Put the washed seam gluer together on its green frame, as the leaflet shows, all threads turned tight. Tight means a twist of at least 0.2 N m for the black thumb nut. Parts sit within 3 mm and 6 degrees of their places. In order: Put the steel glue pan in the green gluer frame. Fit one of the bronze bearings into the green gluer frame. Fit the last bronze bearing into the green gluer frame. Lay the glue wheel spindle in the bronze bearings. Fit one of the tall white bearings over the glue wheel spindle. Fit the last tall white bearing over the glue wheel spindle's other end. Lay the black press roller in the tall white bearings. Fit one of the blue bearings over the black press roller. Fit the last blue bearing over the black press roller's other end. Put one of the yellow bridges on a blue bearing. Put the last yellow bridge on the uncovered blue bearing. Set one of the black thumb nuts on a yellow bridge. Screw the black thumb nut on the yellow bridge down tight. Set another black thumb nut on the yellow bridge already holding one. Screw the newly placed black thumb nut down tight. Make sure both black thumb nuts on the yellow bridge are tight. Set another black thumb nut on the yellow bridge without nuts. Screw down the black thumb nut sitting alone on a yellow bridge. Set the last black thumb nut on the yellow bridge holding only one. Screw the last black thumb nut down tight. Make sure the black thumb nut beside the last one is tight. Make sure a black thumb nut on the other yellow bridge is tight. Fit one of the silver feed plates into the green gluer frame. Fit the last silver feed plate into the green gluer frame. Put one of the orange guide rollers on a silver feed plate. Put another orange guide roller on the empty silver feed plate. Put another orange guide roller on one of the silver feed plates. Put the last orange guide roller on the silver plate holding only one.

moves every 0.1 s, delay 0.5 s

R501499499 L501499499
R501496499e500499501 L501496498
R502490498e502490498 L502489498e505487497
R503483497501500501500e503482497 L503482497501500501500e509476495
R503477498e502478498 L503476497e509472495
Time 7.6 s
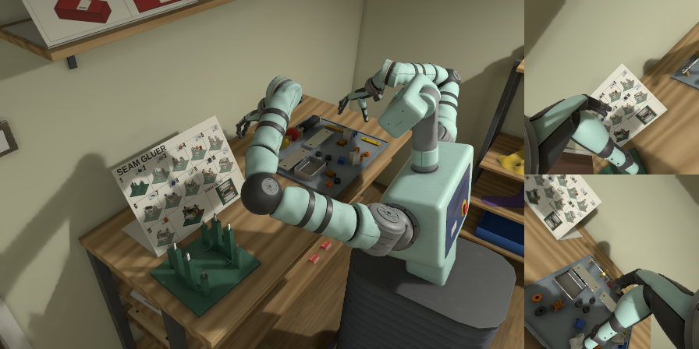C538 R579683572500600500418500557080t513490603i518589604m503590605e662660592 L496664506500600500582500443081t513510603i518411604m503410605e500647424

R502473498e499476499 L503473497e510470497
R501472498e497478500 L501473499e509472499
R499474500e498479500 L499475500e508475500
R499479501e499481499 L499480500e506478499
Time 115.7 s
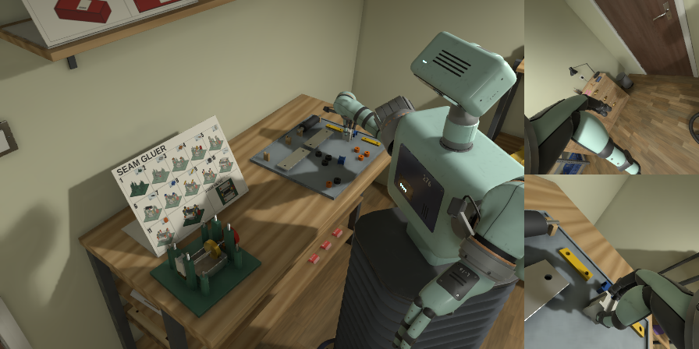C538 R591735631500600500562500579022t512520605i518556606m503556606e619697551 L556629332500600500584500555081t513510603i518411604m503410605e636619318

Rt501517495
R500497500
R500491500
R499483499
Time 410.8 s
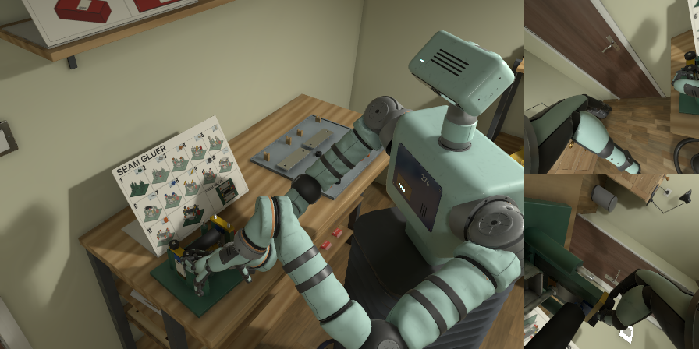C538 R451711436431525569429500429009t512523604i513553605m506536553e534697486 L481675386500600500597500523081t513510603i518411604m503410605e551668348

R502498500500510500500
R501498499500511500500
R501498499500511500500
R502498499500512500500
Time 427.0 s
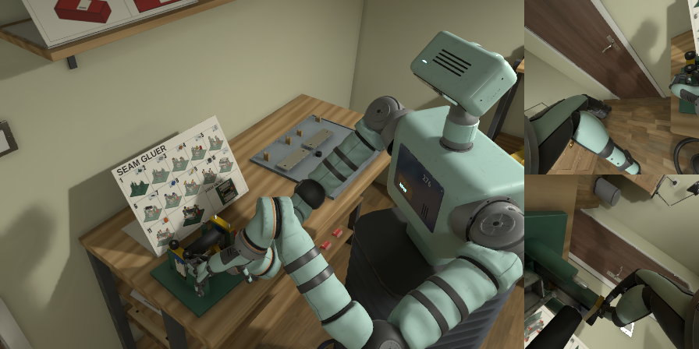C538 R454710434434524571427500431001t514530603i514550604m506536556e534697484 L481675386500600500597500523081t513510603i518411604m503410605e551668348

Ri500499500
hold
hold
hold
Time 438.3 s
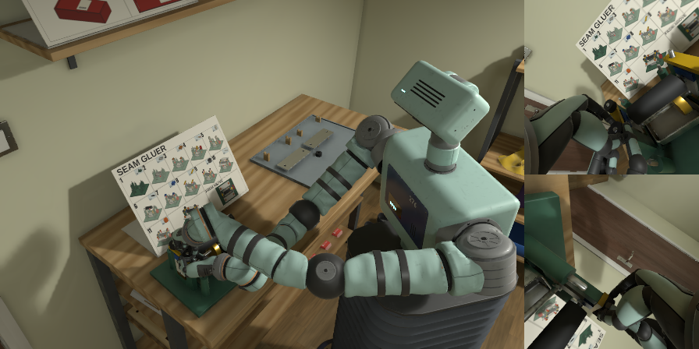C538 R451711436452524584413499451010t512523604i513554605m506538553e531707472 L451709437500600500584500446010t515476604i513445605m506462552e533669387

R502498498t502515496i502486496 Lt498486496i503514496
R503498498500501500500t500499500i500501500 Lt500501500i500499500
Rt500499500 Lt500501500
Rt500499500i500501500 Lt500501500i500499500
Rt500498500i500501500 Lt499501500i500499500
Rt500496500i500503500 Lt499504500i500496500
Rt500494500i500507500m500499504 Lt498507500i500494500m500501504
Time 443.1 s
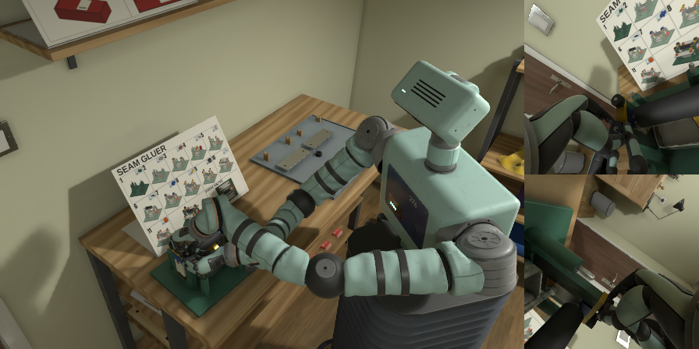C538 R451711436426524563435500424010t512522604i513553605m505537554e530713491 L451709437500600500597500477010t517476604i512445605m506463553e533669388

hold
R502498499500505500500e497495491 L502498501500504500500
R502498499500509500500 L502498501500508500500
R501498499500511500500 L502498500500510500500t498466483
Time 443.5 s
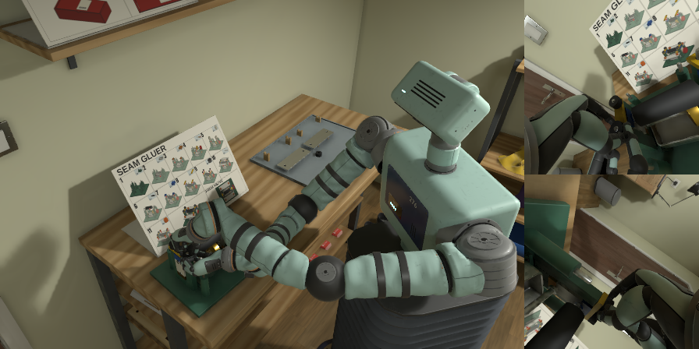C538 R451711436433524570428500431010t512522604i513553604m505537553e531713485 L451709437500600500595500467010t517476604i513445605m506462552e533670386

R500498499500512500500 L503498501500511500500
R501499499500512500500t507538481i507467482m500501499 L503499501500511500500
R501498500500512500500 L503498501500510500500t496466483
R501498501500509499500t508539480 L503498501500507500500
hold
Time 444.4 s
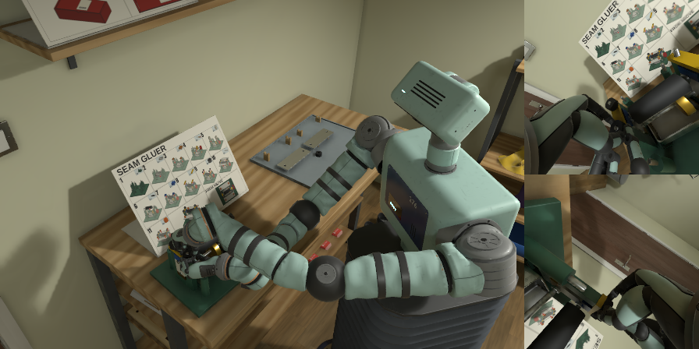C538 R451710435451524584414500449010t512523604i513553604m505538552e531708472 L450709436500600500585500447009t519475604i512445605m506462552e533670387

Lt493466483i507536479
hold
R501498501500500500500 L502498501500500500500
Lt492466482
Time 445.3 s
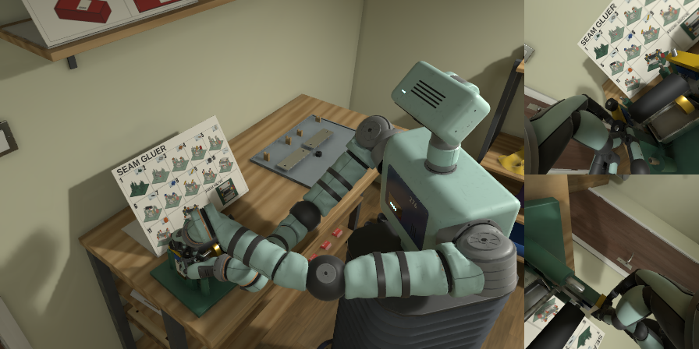C538 R451710435451524584414501449010t513523604i513553604m505538552e531708472 L450709436500600500585500447009t518476604i513445605m506462552e533670387

R501499504t500499500i499501500 Lt509510504i499496501
Ri497501500 L505498502t512510503i500496500
Rt500499499i499501499 Lt511509502i500497500
Rt500498500i499502500 Lt508505501i500498500
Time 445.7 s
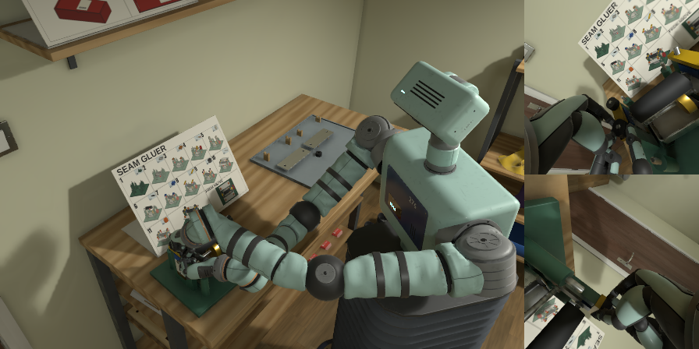C538 R451710435452524584413501450010t514522604i514553605m505538552e531708472 L449709436500600500585501447000t504466600i513448604m506462552e533670387

Rt500493500i500507500m500499503 Lt504509500i500494500m500501503
Rt500495500i500508500m500498506 Lt500507501i500494500m500502506
Ri500507500m500499507 Lt497504500i500497500m499501507
Ri500501500m500499506 Lm499501506
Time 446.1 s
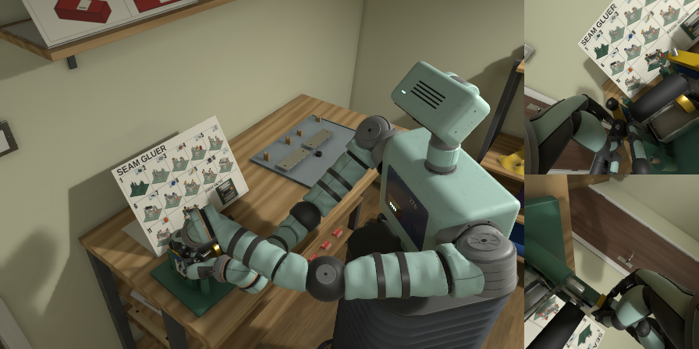C538 R451710435453523585413500451014t513520604i513556605m505538552e531708471 L450709436500600501585501447013t513477604i512442605m506462552e533670387

R501498500499496500500t500501500m500500504 L502499500500497500500m500500504
R502498501499489500500m500500503 L503499501500490500500
R503499503500483500500 L503498502500484500500t499500500
R503498503500481500500 L503498501500481500500m500500501
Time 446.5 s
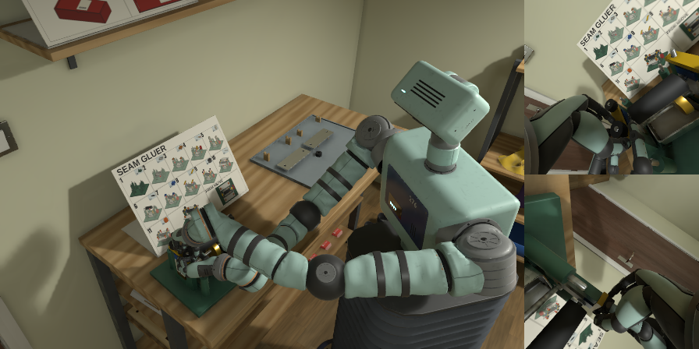C538 R451710436453524585413500451022t513515604i513563605m505536556e531708472 L450709437500600500584500447022t516484604i512437605m506464556e533670387

R503498503500481501500 L502498500499481500500
R503499502500481501500 L502498500500481500500
R503499502501481500500 L502498500500481500500
R503498502501482500500e491494537 L502498500500482500500
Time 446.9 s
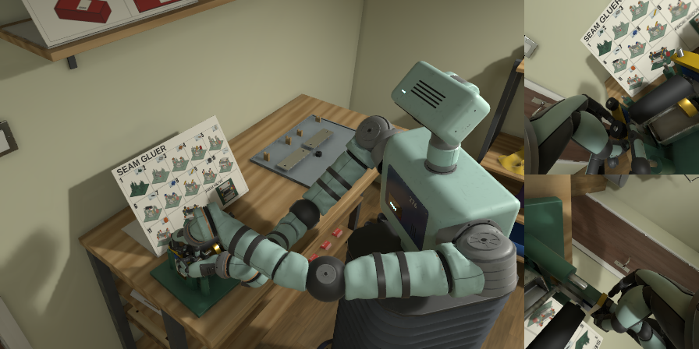C538 R451711436440525577421500439021t513516604i513563605m505536562e531711479 L451709437500600501591500459021t514484604i512437605m506464561e533670386

R502498503500482500500 L502498500500481500500
R501498503499481500500 L501498499500481500500
R501498502500484500500 L502499500500485500500
hold
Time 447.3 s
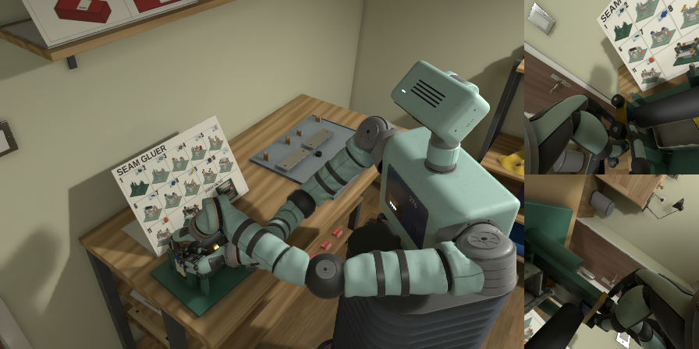C538 R452711436421524556442500418021t513516604i513563605m505536562e530714495 L451709437500600500599500487021t513484604i512437605m505464562e533670389

R501498500500498500500 L502498499500498501500
hold
Rt500504500i500496500 Lt499496500i500505500
hold
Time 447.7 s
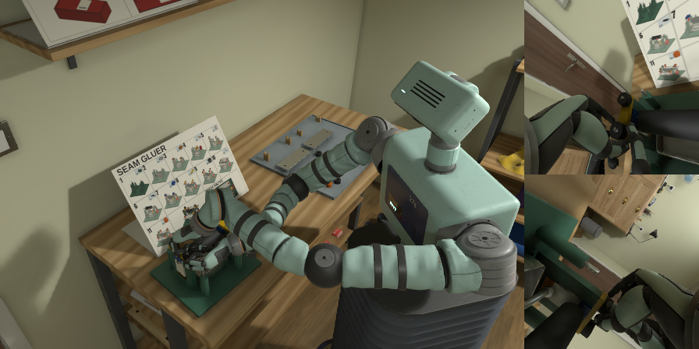C538 R452711437409524533466500406021t513516604i513563605m505536562e526709511 L451709437500600500599500514021t513484604i512437605m505464562e534668394

Rt500504500i500496500 Lt500496500i500505500
Rt500504500i500496500 Lt500497500i500505500
Rt499504500 Lt500497500i500505500
Rt499504500i500496500 Lt500497500i500501500
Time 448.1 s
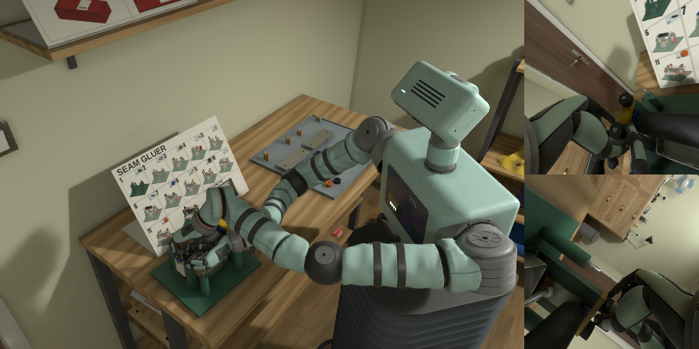C538 R452711437408524531468500405019t513517604i513562605m505536562e526709512 L451709437500600500599500516020t513483604i512438605m505464562e534668395

Rt500504499i500496499 Lt500501500i500502499
Rt502519494i503482494m500500498 Lt501488497i502515496m500500499
Rt504532485i505470485m500500497 Lt503474490i505528488m500500498
Rt505536482i506466482 Lt505464483i508536480m500500497
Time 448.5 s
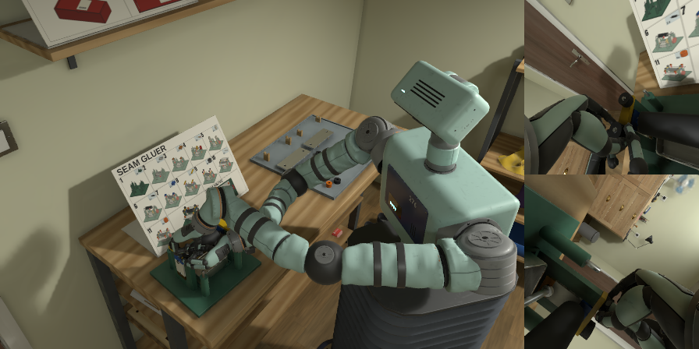C538 R452711437408524531468500405013t513522605i513558605m505536562e526709512 L451709437500600500599500516013t513479604i512443606m505464562e534668395

R501498499500503500500t504536482m500500497 L503498499500503500500t504465483m500500497
R501498498500508500500 L503498499500508500500t503465483i507535480m500500497
R501498497500511500500t505536481m500500497 L502498499500511500500m500500497
R501498497500513500500 L502498499500513500500
R501498498500513500500 L502498500500513500500m500500497
R502498497500513500500m500500497 L503498500500513500500
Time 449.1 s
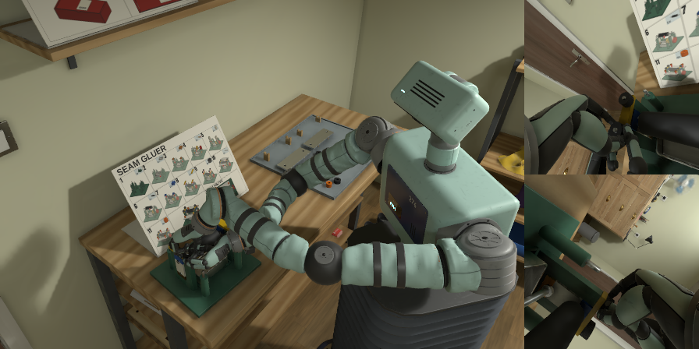C538 R452711437409524533466500406009t513524604i513555604m505536559e526709511 L451709437500600500599500514009t514477604i513446605m506464559e534668394

R502498497500513500500 L503498500500513500500
R502498496500513501500 L502498499500513500500m500499498
R502498496501514501500 L503498499501513500500
R502498496501514500500m500501499 L503498498501513500500
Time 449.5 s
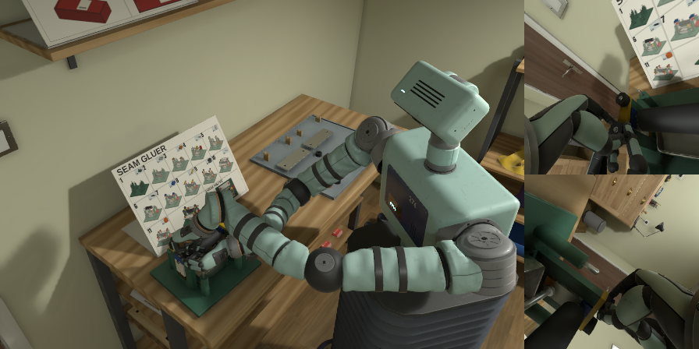C538 R451711437416524548450500413009t513524604i513554604m505536556e528712501 L450709437500600500600500496010t517477604i513446605m506464556e533669390

R502498497500511500500 L502498499500510500500
R502498498500506500500 L502498500500505500500t498466483i507536479
L503498500
hold
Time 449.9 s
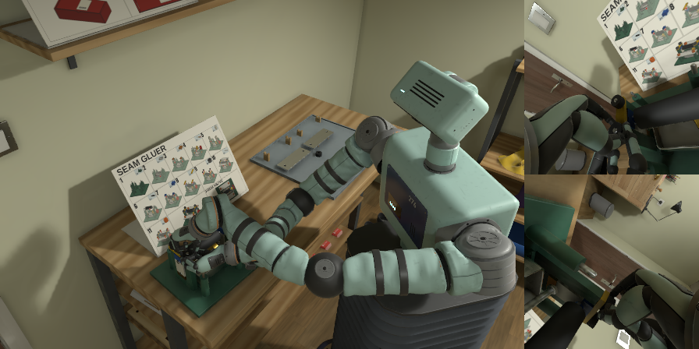C538 R451711437427524564434500425009t512524604i513555604m505536554e530713490 L451709437500600500597500477009t517476604i513446605m506463553e533670387

hold
R502498498500505500500 L503498500500505500500
R502498498500510500500 L503498500500509500500
R501498498500512500500 L503498499500510500500
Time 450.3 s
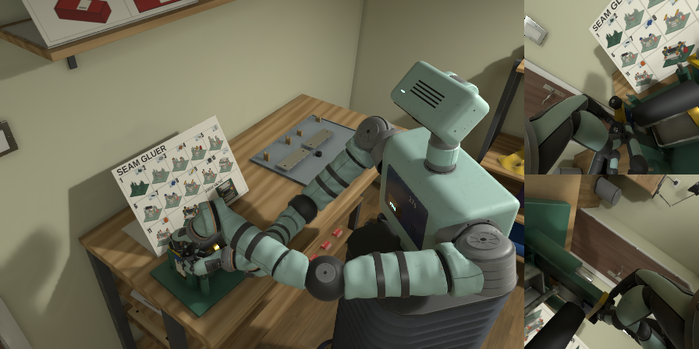C538 R451711436433524570427500431010t512524604i513554604m505537553e531713485 L450709437500600500595500467010t517476604i513446605m506463553e534671387

R501498498500512500500 L503498500500511500500
R502498498500511500500 L503498501500511500500t496466483m500499500
R501498499500511500500t507537480i506469484 L503498501500511500500
R501498500500508500500 L504498501500507500500
hold
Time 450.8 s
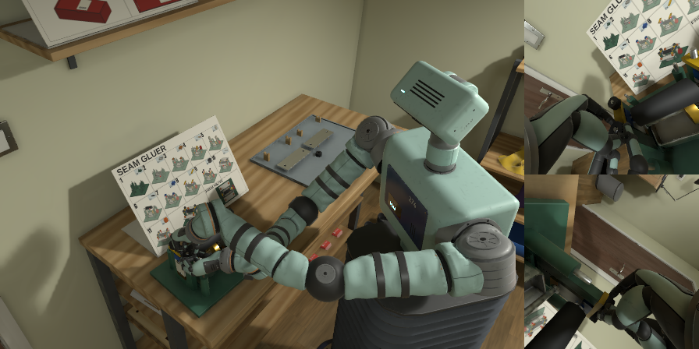C538 R451711436438524575423500436010t512524604i513554604m505537553e531712481 L450709437500600500592500461009t517476604i513446605m506463553e534671386

Lt493467483i507537478
L503498502
hold
hold
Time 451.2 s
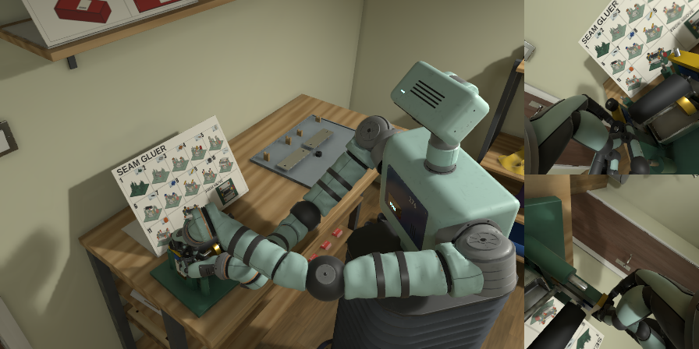C538 R451711435451524584414500450009t513523604i513554604m505537553e532708471 L450709436500600500585500447009t519476604i513445605m506462553e533670387

L502498501500500500500
hold
Lt492466483
hold
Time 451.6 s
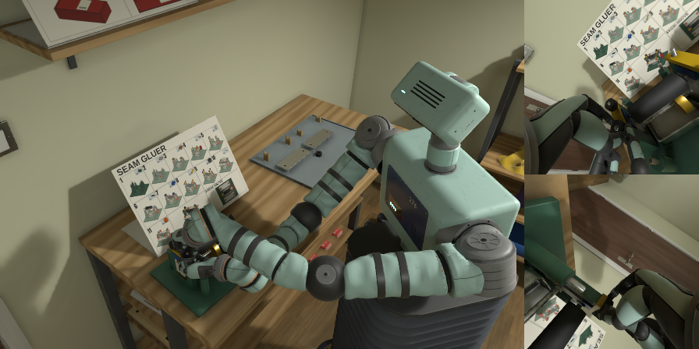C538 R451711435452524584413500451009t513524604i513554604m505537553e532708471 L450709436500600500584500446009t519476604i513445605m506462553e533670387

Rt505532485i505472487 Lt492471487i506533482
Rt502514496i502488497 Lt496487496i503515495
Rt500499500i499500500 Lt501500500i500499500
Ri500501500 Lt500501500i500499500
Rt500499500i500501500e495496502 Lt499501500i500499500
Rt500499500i500501500 Lt499502500i500499500
Rt500496500i500504500 Lt499505500i500496500
Rt500493499i500507500m500499504 Lt496507500i500493500m500501504
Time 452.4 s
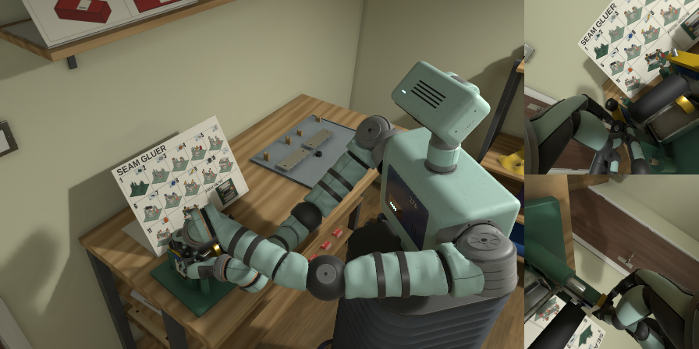C538 R452710435452524584413500451010t513523604i513555604m505537553e532708471 L450709436500600500585501447010t518476604i513445605m506462553e533670387

Rt500495500i500508501m500499506 Lt494507500i500495500m500500505
Rt500498500i500503500m500499506 Lt495503500i500498500m500500505
Ri500499500m500500505 Lt497500500m500500505
R502498501500493500500t500501500m500500504 L503499500500495500500
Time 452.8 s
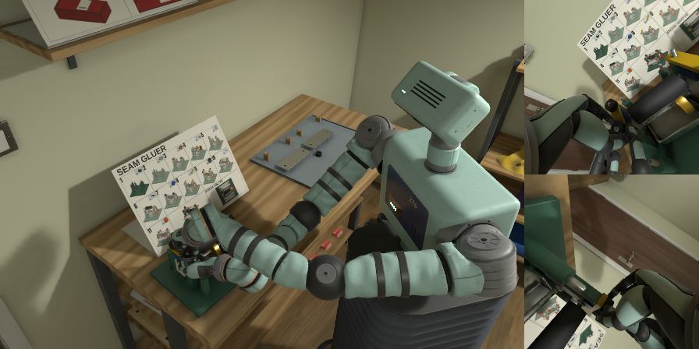C538 R451711436453524585413500451015t513520604i513558605m505537553e531707472 L450709437500600500585500447014t519479604i512442605m506462553e533670387

R502498502500485500500e495509528 L503499501500487500500m500501503
R503498502500482501500 L503498502500482500500
R503499503500481501500 L502498501500481500500
R503499503500481500500 L502498500500481500500
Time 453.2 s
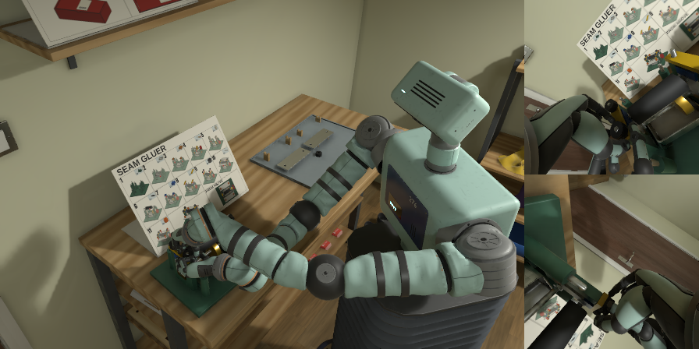C538 R451711436453524585413500451023t513515604i513565605m505536558e531707472 L450709437500600500584500446023t514485604i512437606m506462558e533670387

R503498502500481500500 L502498500500481500500
R503498502500481500500 L502498500500481500500
R502498503500481500500 L502498499500481500500
R502499503500481500500 L502498499500481500500
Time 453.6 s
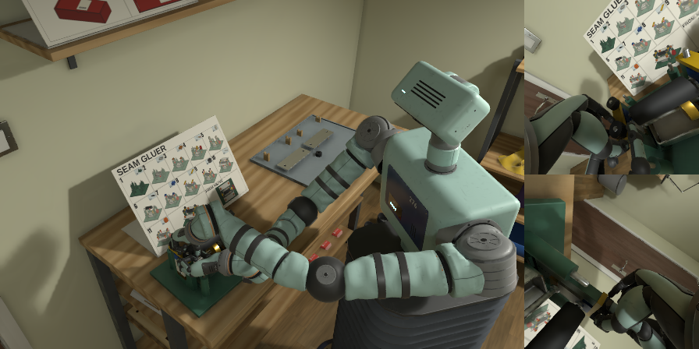C538 R451710436435524572425500433021t513516604i513563605m505536562e530712486 L451709437500600500594500465022t513484604i512437606m506463562e534671387

R502498502500482500500 L502498500500482500500
R501498502500488500500 L502498500500488500500
hold
R501498499
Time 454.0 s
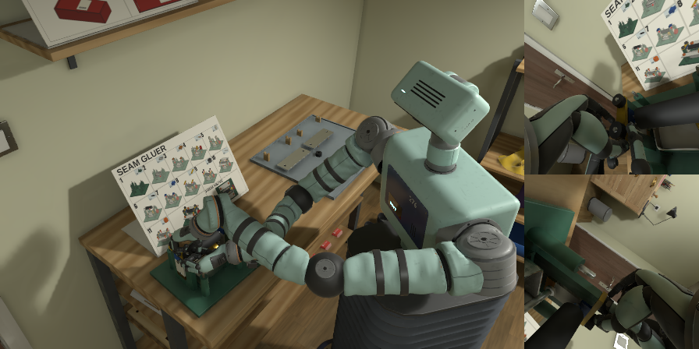C538 R452710436419524554445500417021t513516604i513563605m505536562e528712498 L451709437500600500599500490022t513484604i512437606m506463562e534670389

Rt500501500i500499500 Lt500499500i501503500
Rt500504500i500496500 Lt500496500i501506500
Lt500496500i500506500
Rt500504500i500496500 Lt500496500i500506500
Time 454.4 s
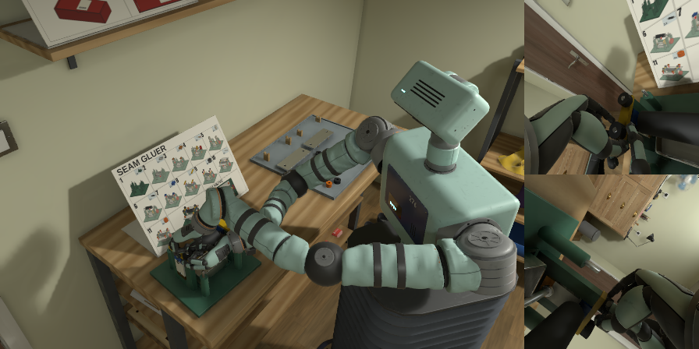C538 R452711437408524532467500405021t513516604i513563605m505536562e526709512 L451709437500600500599500515022t513484604i512437606m506463562e534669395

Rt500504500i500496500 Lt500496500i500506500
Ri500496500 Li500501499
Rt500503500i500501500 Lt500496500i500500499
Rt500499500i499500500 Lt501490498i502514496
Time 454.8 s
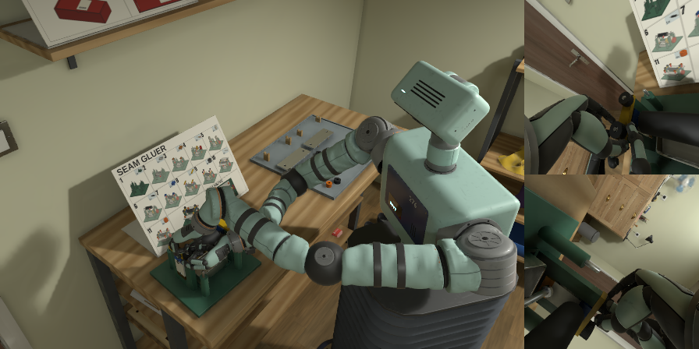C538 R452710437408524532467500405018t513518604i513561605m505536562e526709512 L451709437500600500599500515018t513482604i513441606m506463562e534669395

Rt501511497i502488497m500500499 Lt502477492i505528489m500500498
Rt502525491i504474490m500500498 Lt504466483i508538479m500500497
Rt504536482i507464481m500500497 Lt504465482i508538478
R501499499500504500500m500500497 L502498499500504501500i508537479m500500497
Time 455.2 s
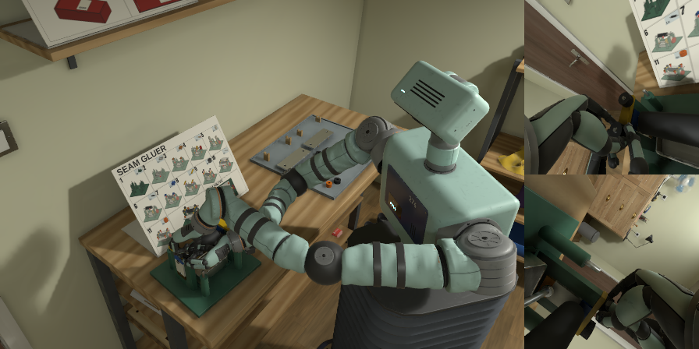C538 R452711437408524532467500406013t513521604i513557605m505536562e526709512 L451709437500600500599500515013t513479604i513443606m506463562e534669395

R501499498500509500500t505536482m500500497 L502498499500509500500
R501498498500512500500t505536482m500500497 L502498499500512500500t503465482m500500497
R501498498501513500500 L502498500500513500500
R501498498500513500500m500500497 L502498500500513500500
R502498497500513500500 L502498500500513500500t499466482m500500498
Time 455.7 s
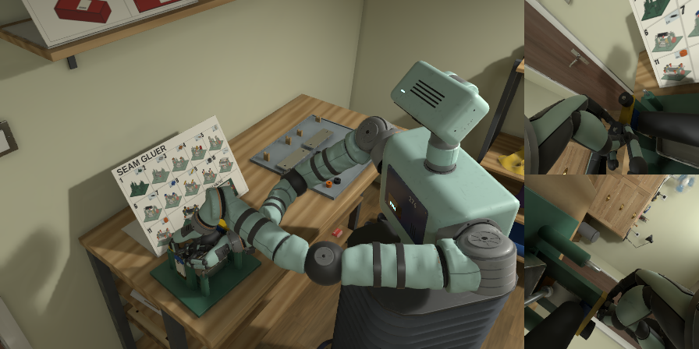C538 R452711437409524534465500406009t513524604i513555605m506536559e526709510 L451709437500600500599500513010t514477604i513446605m506463559e534669394

R502498497500514500500 L503498501500513500500
R502498497500514501500m500501498 L503498501500513500500
R502498497500513501500 L502498499500513500500t497471486i507534482m500499498
R501498498500513500500 L502498499501513500500t495478492i505528488
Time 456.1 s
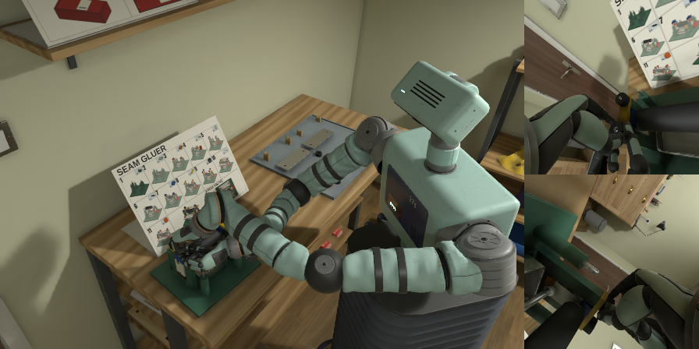C538 R451711437417524550449500414009t512523604i513554605m506536556e528712500 L451709437500600500600500494009t518476604i513446605m506463556e534670390

R501498499501509500500 L502498500501509500500t496479492i505526489
R502498500501504500500 L503498500500503500500t495480492i505525489
Rt506537481i506468483m500501500 Lt496475490i506529487
Lt496472488i506532484
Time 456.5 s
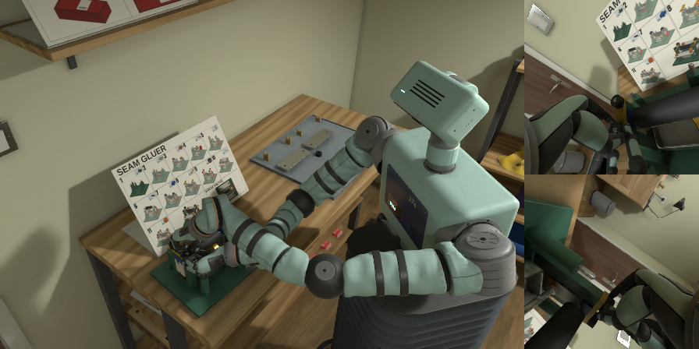C538 R451711436428524565433500426009t512523604i513554605m506537553e530713489 L451709437500600500597500475009t517476604i513446605m506463554e534671388

R502498500 Lt498467484i508536479
R502498500500505500500 L503498500500504500500t498466483i508538477
R501498499500509500500 L503498500500508500500
R501499499500511500500 L503498500500510500500
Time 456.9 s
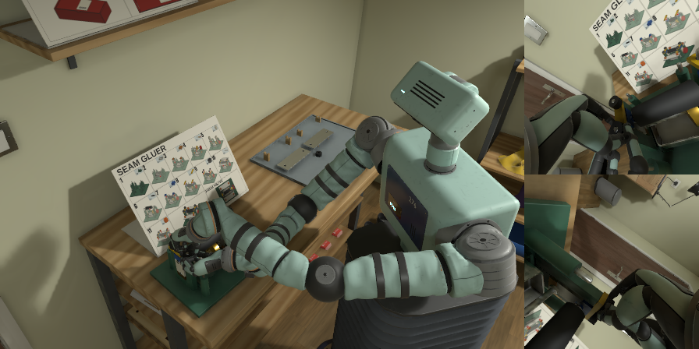C538 R451711436433524570428500431010t512523604i513554604m506537553e531713485 L451709437500600500595500468010t516477604i512446605m506462553e534671387

R501498499500511500500 L503498500500511500500
R501498499500512500500 L503498501500512500500
R501498500500512500500 L503498501500512500500
R501499501500508500500t507538480 L503498501500508500500
R500499503 Lt494467483
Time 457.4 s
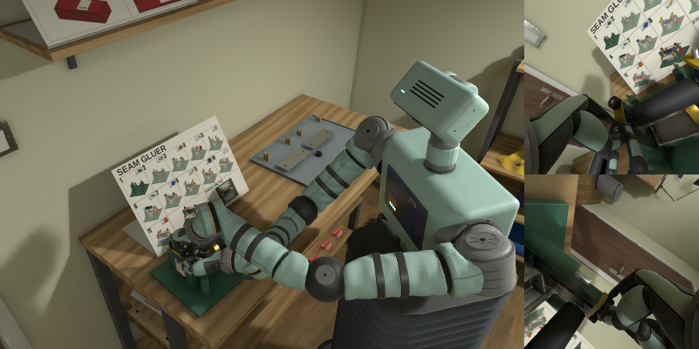C538 R451711436439524575422500437010t512523604i514554604m506538553e531711479 L451709437500600500592500461010t517476604i513446605m506462553e534671387

hold
hold
R501498502500500500500 L502498501500500500500
Lt493467483
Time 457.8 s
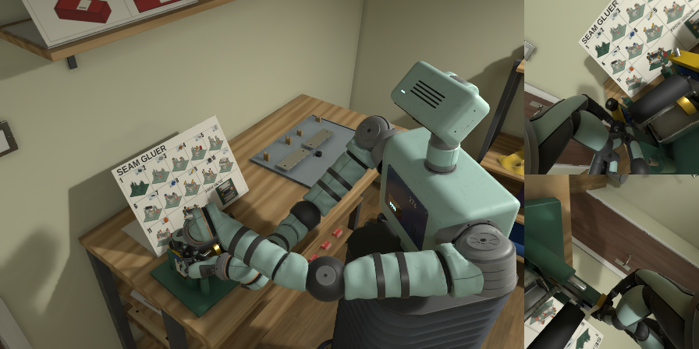C538 R451710435451524584414500450009t512523604i514553604m506538553e532708472 L450709436500600500585500447009t519475603i512445605m506462553e534671388

hold
hold
R501498501500500500500 L502498501500500500500t492466483
hold
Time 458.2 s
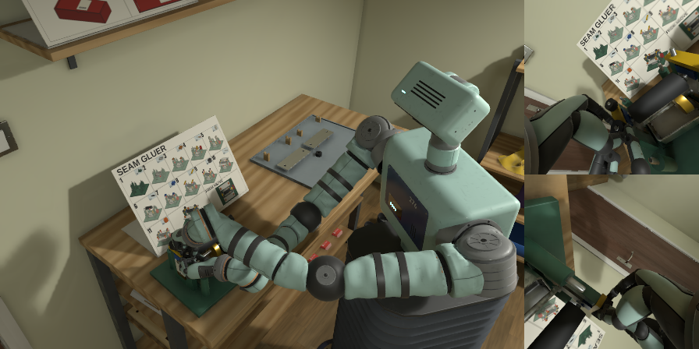C538 R452710435452524584413500450009t513524604i514553604m506538553e532708472 L450709436499600500584500446009t519476604i512446605m506462553e534671388

Lt491466483i507539476
hold
L504498503t505475488
Lt513477488i507533479
hold
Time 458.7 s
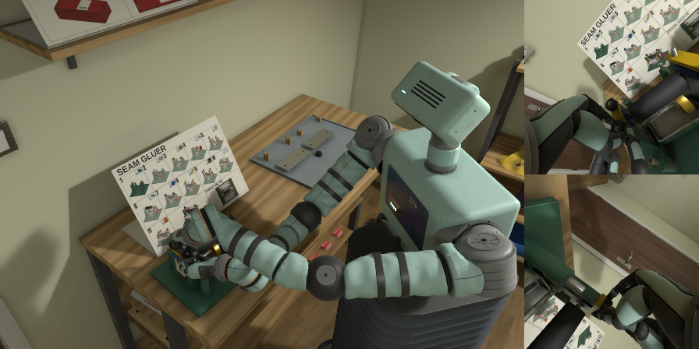C538 R452710435451524584414500449009t513524604i514554604m506538553e532708472 L450709436499600500585501447009t518476604i513446605m506462553e534671388

Rt506532486i504474488 Lt510481491i505528485
R501499502500500500500t502513497i501489497 Lt503492497i502511496
R501499503500501500500t500499500i500501500 Lt499500500i501500500
Rt500499500e495495500 Lt500502500i501499500
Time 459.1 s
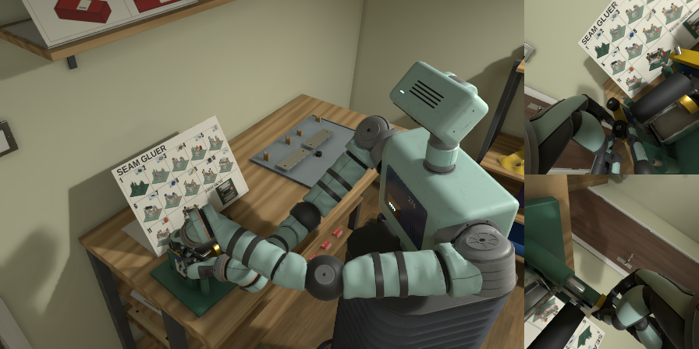C538 R451710435451524584413500450010t513523604i514553604m506538553e532708472 L449709436499600500585501448000t504466600i514449605m506462553e533671388

Rt500499500i500501500 Li501500499
Rt500498500i500501500 Lt501503500i500500499
Rt500495499i500504500m500500501 Lt502507502i500498500m500500501
Rt500494499i500508500m500498504 Lt508516504i500492500m500501505
R501498503t500496500i500508500m500498508 Lt510519504i500491500
